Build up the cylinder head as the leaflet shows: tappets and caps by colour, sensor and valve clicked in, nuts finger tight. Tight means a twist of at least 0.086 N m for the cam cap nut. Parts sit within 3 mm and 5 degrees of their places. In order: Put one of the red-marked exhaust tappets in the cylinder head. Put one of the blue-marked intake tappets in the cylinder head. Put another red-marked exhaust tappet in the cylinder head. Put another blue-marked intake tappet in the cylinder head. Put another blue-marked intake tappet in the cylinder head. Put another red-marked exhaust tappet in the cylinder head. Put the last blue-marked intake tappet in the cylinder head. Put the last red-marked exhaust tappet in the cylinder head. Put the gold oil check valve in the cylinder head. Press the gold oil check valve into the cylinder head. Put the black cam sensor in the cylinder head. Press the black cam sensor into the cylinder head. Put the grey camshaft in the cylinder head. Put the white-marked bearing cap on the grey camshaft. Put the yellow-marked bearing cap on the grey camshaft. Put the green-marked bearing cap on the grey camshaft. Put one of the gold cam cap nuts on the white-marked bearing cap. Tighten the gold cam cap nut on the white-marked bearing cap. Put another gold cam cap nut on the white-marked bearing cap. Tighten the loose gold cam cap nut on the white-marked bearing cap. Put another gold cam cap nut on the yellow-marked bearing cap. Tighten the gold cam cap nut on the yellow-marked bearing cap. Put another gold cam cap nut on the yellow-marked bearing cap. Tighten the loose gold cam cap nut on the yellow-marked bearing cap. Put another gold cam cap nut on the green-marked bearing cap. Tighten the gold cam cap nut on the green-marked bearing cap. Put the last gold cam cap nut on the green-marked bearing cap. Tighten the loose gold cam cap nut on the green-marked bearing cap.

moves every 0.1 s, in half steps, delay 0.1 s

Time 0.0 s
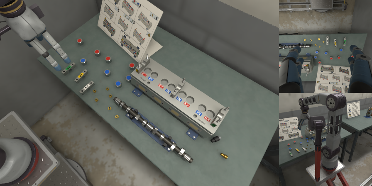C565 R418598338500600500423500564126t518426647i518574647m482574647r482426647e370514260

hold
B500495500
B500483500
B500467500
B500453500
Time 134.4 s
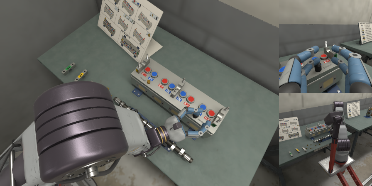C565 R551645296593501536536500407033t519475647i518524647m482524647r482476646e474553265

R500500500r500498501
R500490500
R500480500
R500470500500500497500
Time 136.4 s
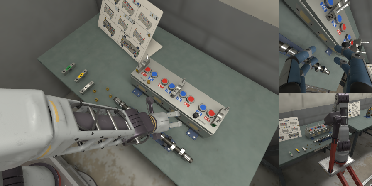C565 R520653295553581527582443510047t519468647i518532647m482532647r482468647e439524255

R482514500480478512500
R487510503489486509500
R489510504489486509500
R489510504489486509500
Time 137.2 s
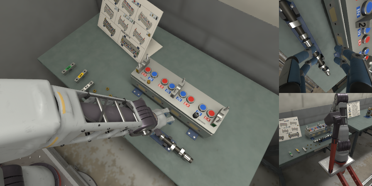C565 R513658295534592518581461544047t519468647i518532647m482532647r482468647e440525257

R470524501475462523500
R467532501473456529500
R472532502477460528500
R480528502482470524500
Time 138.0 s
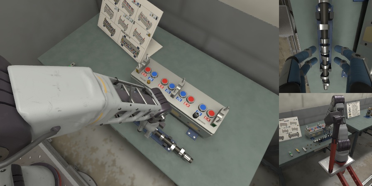C565 R504667295500600501563499578047t519468647i518532647m482532647r482468647e451533265

hold
R497514500
R495530503
R497538503
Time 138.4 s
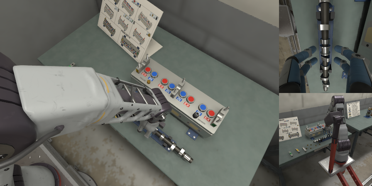C565 R504669295500600500562500578047t519468647i518532647m482532647r482468647e451534265

R499536502t500502500i500498500m500498500r500503500
R500530500t500505500i500494500m500495500r500506500
R500522500t500505500
R500512500t500505500i500494500m500495500r500506500
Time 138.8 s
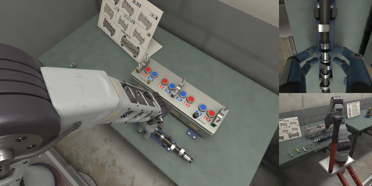C565 R504676295500600500562500578040t519472647i518528647m482529647r482472647e455537268

Rt500505500i500494500m500495500r500506500
R500500500t500505500i500494500m500495500r500506500
Rt500505500i500494500m500495500r500501500
Rt499500500i500499500m500495500
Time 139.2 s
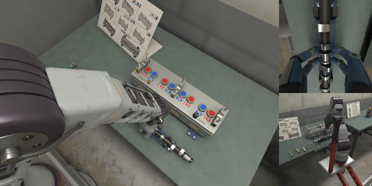C565 R503677295500600500562500578029t519477647i518523647m482523647r482476648e456538268

Rt500508497i500487495m500489496r500514495
Rt500524490i500466484m500468485r500536483
Rt500537480i500451468m500453470r500551467
Ri500452468m500454470r500550467
Rt499533481m500455471r500548469
Rt499527487i500460477m500462479r500540477
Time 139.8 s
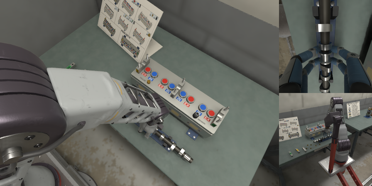C565 R504678295500600500562500578022t519481645i518519646m482519645r482480646e457538268

Rt499525487i500462478m500463479r500539478
Ri500461478
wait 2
R500494500
hold
Rt499528486i500459475m500461477r500541475
Rt499531483i500455470m500457472r500545470
Rt499534480i500451465m500453467r500549465
R500488500t499536478i500450463m500451465r500550463
R500476500
R500460500t499535479
R502442501
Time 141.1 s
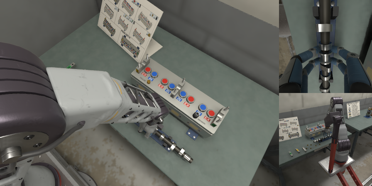C565 R503677295500600500562500578021t520481645i518519646m482519645r482481646e456538268

R503416503
R503402505
R506400508
R511404512499502502500
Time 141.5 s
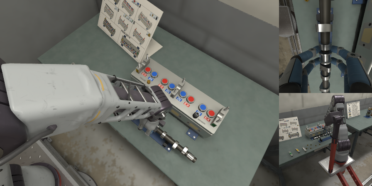C565 R504663295500600500562500578021t520481645i518519646m482519645r482481646e448531264

R516404518
R522408526499500502500
R530414533
R536420541497500500500
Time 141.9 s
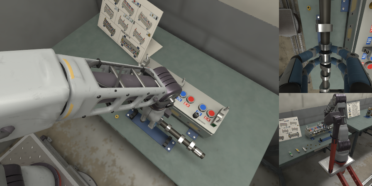C565 R507645299499600500563501578021t520481645i518519646m482519645r482481646e442527261

R541428547496500502500
R547440555497500503500
R552452559497500503500
R554464563497500503500
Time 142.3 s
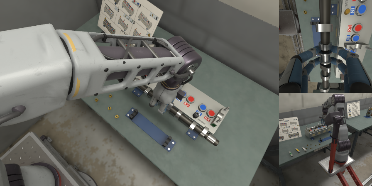C565 R515632309497600497563504578021t520481645i518519646m482519645r482481646e445530265

R555476565496500502500
R557490566496500502500
R554506561
R547522553499502502500
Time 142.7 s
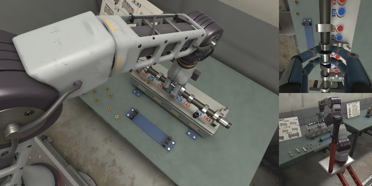C565 R526629322495600494563508577021t520482645i518519646m482519645r482481646e455540275

R533530538
R519536524500500500500
R506528508
R503518503
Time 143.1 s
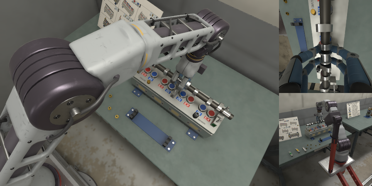C565 R534637331494600493563509577021t520482645i518519646m482519645r482481646e464551282

R500504500
R500494500
hold
hold
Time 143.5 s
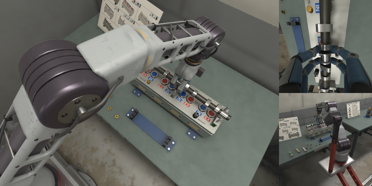C565 R534641331494600493563509577021t520482645i518519646m482519645r482481646e465553283

R498494499
R498500499500498500500
R500504500
R500504500
R500504500
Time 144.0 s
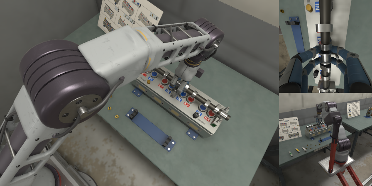C565 R534643331494600493562509578021t520482645i518519646m482519645r482481646e465553283

R500502500
R500502500
R498500499
R498498499
